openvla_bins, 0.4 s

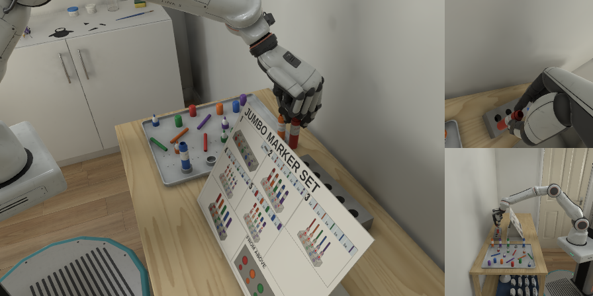R 183 -73 902, 6 77 63, 86 28 -42, 7, tips 22 47 176, 22 87 178, 10 64 89, -14 61 80, -31 59 72. Base. Camera 715, -6 -77 -64

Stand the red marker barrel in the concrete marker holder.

152 148 137 129 145 142 0 128 127 128 128 128 128 128 128 128 128 128 128 128 128 128 128 128 128
